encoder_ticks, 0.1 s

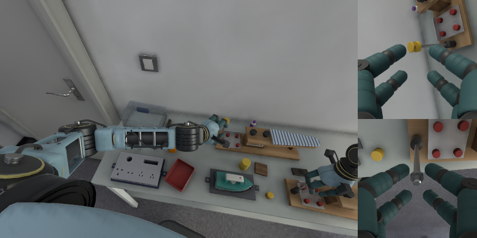R joints 25 46 -27 86 50 -97 96, 462 -370 963, -8 -2 -100, 16 -99 1, 17, tips 18 -17 131, 19 16 132, -19 15 131, -19 -15 131. L joints 37 37 -70 115 4 -56 68, 512 20 1055, 74 -36 -57, -59 7 -80, 25, tips 19 21 131, 19 -21 131, -19 -21 131, -19 21 131. Torso joints 875. Base. Head 23 52. Camera 123 28 1568, 57 24 -79, 39 -92 0
2333,2568,1740,3023,2620,949,3140,17,18,-17,131,19,16,132,-19,15,131,-19,-15,131,2472,2467,1256,3361,2097,1415,2817,25,19,21,131,19,-21,131,-19,-21,131,-19,21,131,875,0,0,2048,2310,2636

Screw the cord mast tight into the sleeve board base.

2364,2608,1675,3021,2644,991,2750,17,18,-16,131,19,17,132,-19,15,131,-19,-15,131,2472,2467,1256,3361,2097,1415,2817,26,19,21,131,19,-21,131,-19,-21,131,-19,21,131,875,0,0,2048,2310,2636
